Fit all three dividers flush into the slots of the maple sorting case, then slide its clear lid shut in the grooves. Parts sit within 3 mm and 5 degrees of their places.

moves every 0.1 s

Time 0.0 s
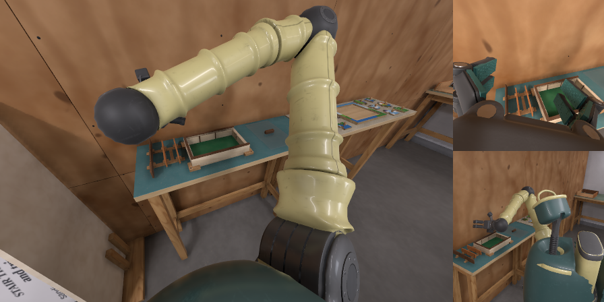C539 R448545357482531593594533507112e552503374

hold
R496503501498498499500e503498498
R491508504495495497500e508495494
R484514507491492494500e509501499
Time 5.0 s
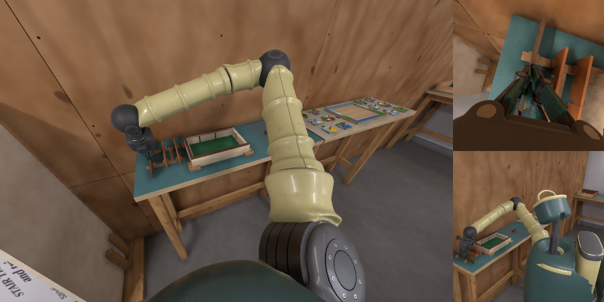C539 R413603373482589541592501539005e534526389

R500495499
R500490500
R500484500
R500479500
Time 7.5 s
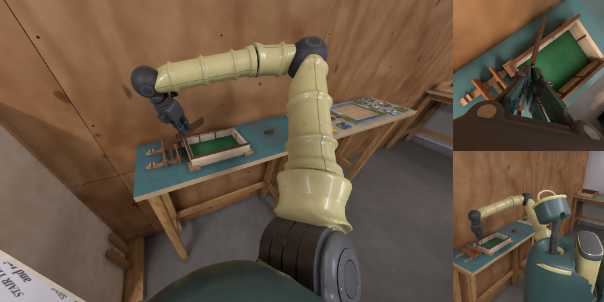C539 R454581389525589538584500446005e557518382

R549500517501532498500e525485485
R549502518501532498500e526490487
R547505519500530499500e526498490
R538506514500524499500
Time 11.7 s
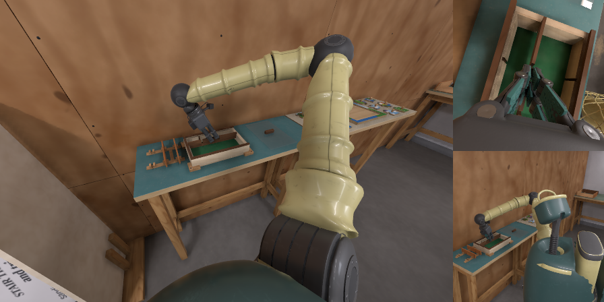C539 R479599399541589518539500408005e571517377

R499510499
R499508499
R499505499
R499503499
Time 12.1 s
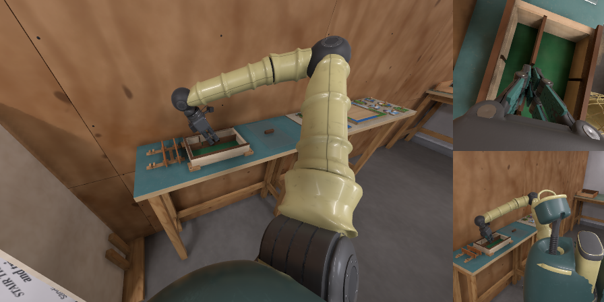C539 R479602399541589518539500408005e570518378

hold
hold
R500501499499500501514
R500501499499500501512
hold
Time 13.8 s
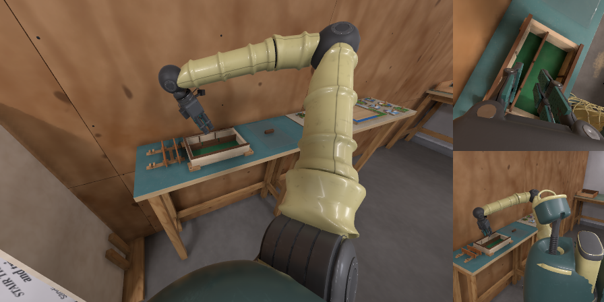C539 R471582395535590527560500420032e570510374

R463493482500468499500
R462500483500467500500
R462501483500467501500
R462500482500467501500
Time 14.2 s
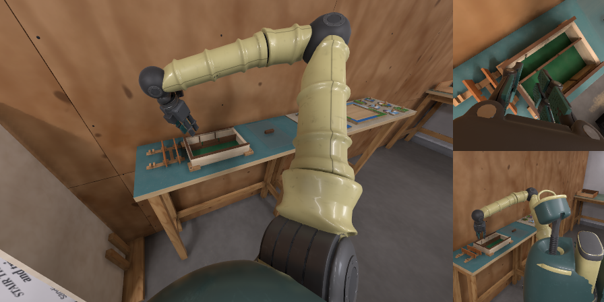C539 R457581388521589540588500453032e562506374

R462500482500467501500
R461502482500467501500e489503505
R461502481500467501500e490506507
R462504481499467501500
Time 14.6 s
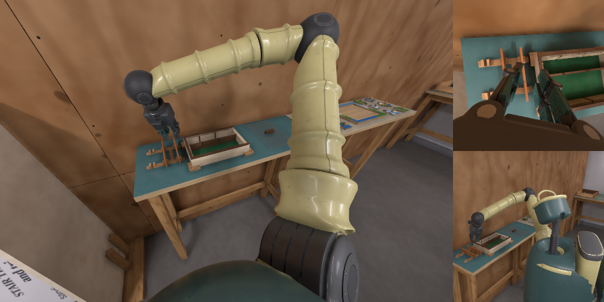C539 R438582379497589545600500507032e555506375

R464509482499468501500
R472517487500476501500
R483522492500485501500
R492520496499492501500
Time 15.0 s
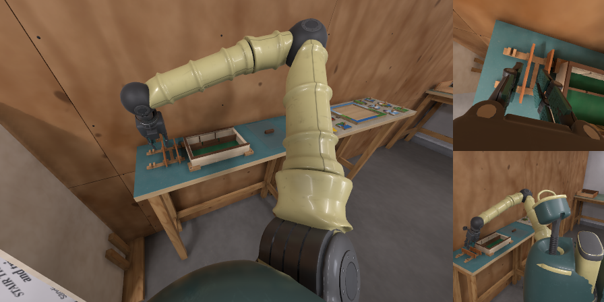C539 R427589374483589542593500538032e550509378

R498515499
R500509499
R500505500
hold
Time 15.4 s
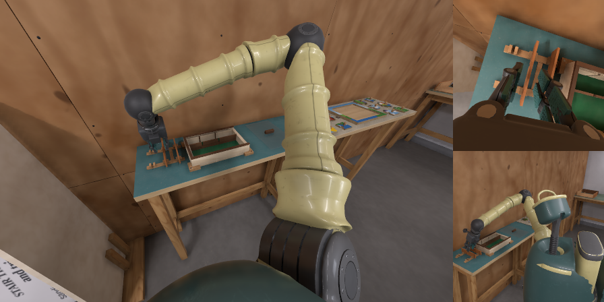C539 R427592374482589541592501539032e550511380

hold
hold
R502506499
R503512499
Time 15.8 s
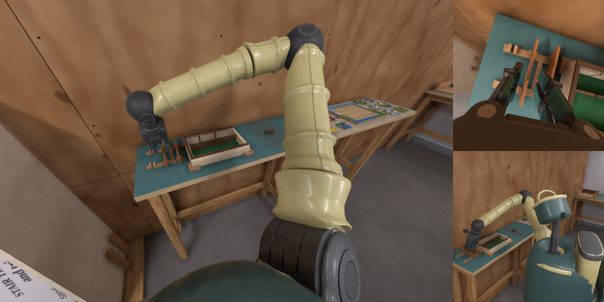C539 R428594374482589541592501539032e550511380

R502517500
R501518500500500501500
R500516499
R500513499
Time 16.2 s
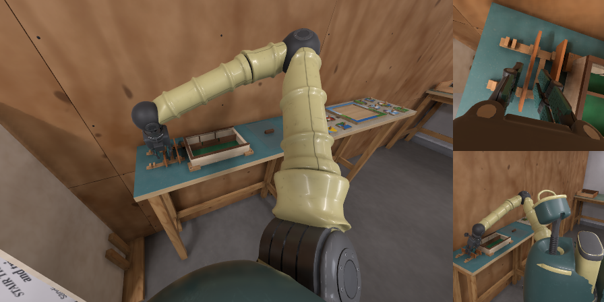C539 R428601374481589541592501539032e549514381

R500508500
R500505500
hold
hold
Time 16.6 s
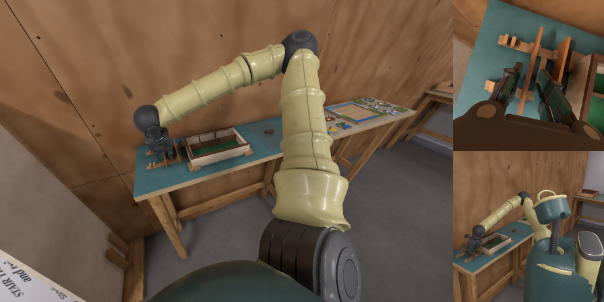C539 R428603374481589541592502539032e548514382

R500500499500500500468
hold
hold
R499499500
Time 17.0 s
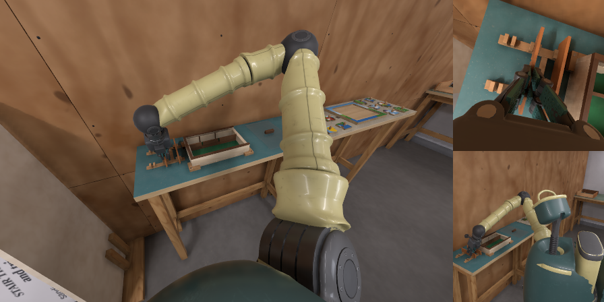C539 R428603374481589541592502539005e548514382

hold
hold
hold
R500497499
R500493499
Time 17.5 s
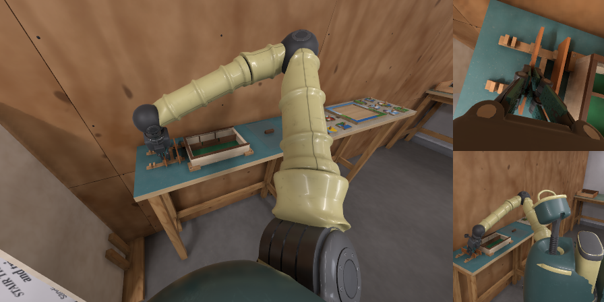C539 R428603374481589541592502539005e548514382

R500487500
R500481500
R501476500
R502474500e509496496
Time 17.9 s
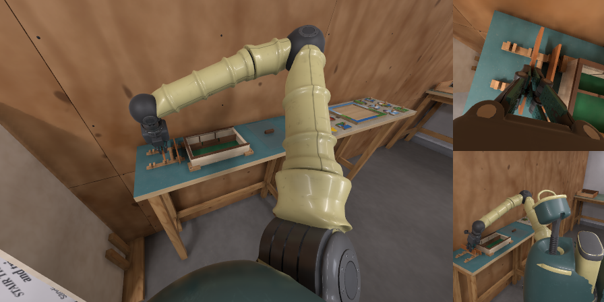C539 R429594374481589541592502539005e551512380

R503476501
R505481501
R505487501
R504493500
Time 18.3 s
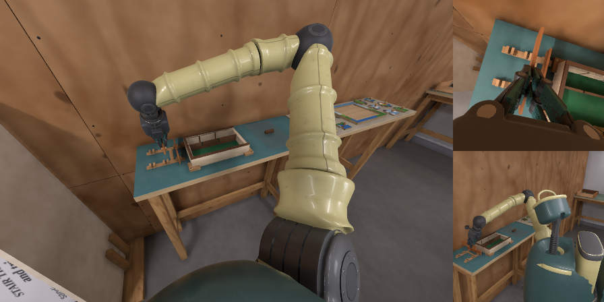C539 R431587375481589541592502539005e555511379

R501497500
hold
hold
hold
R507497501
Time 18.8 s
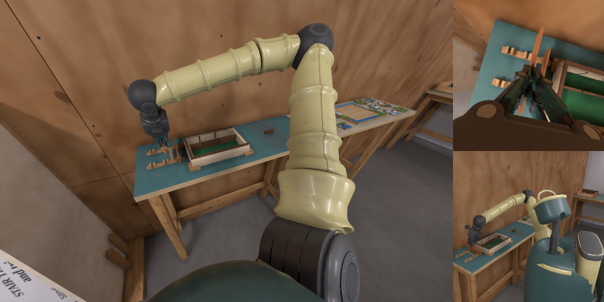C539 R431586375481589541592502539005e556511379

R516495503501500500500
R527491505502500500500
R534489507
R543490508502500500500
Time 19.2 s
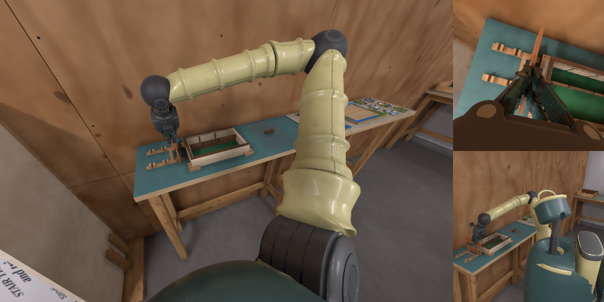C539 R439584377481588543592501539005e569515378

R549492510502501500500
R553497511502501499500
R551503510502501499500e551551496
R539509507502501499500e538551500
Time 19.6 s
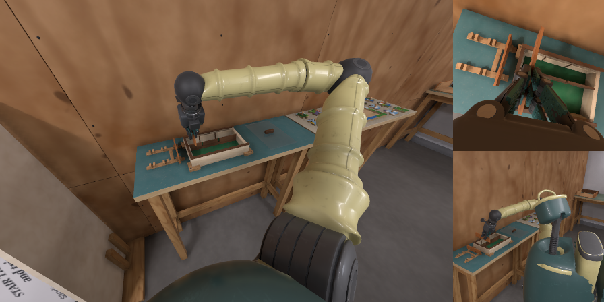C539 R463581382480587546592501539005e593534376

R527511505e524544502
R514511503501500499500e513527501
R506510501e505515501
R502507500e502507501
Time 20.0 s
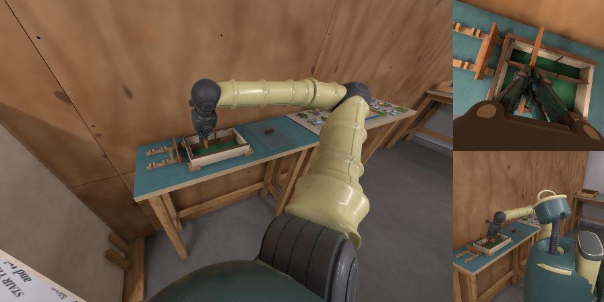C539 R471586383480586547592500539005e600547376

R501506499
hold
R500501500
R499500500
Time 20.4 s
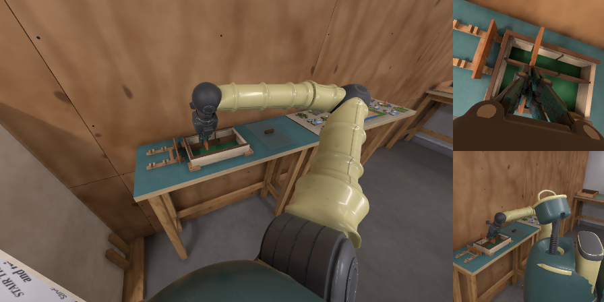C539 R471588383481586547592500539005e600549376

hold
hold
R500501499501500500500
R501503499
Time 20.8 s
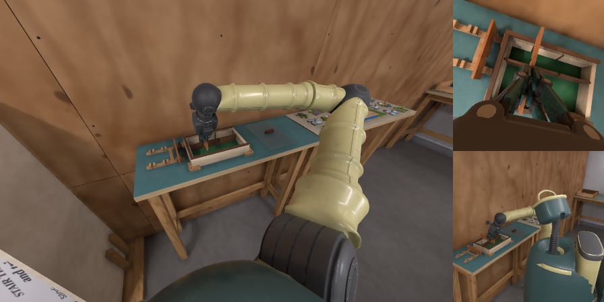C539 R471588383481586548592499539005e600548376

R501505499501500500500
R500505498502500500500
R500506498502500501500
R500506498502500501500
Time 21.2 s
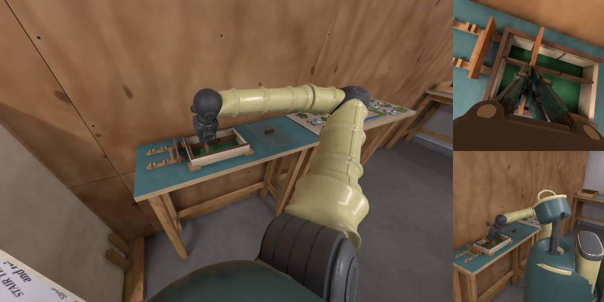C539 R472591383480585549592499539005e601550376

R501506499502500501500
R500504499
R500504498499500499500
R500503499498500499500
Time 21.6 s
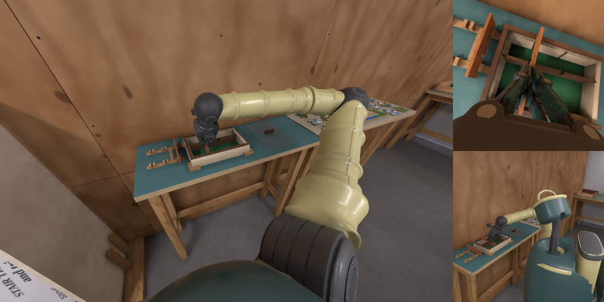C539 R472593383480584550592499539005e601551376

R499503500497500499500
R499503500496500498500
R499503500495500498500
R499502501495500498500
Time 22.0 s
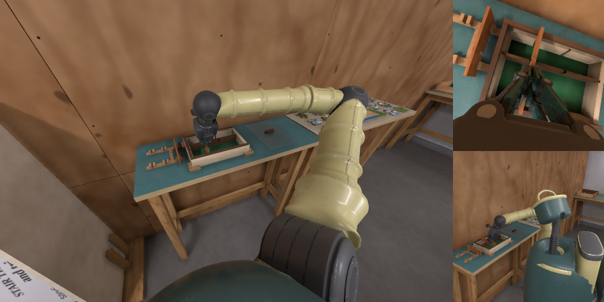C539 R472595383482588544592499539005e600550377

R499502501497500499500
R499501501498500499500
hold
R499500500
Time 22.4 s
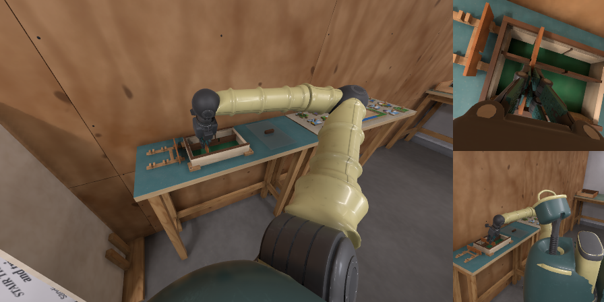C539 R472595383483589542592499539005e600550377

hold
hold
R499504500
R500507499
R500508499
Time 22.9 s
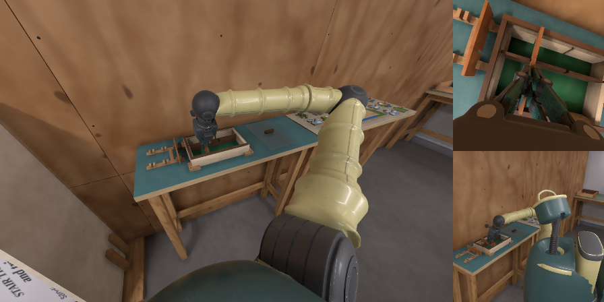C539 R472596383483589542592499539005e600550377

R499507499
R499507500
R499508500
R500508499
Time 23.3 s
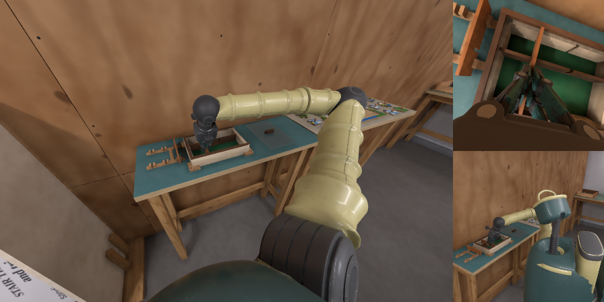C539 R472599383483589542592499539005e600551377

R500508499
R499506499
R499503500
R499501499
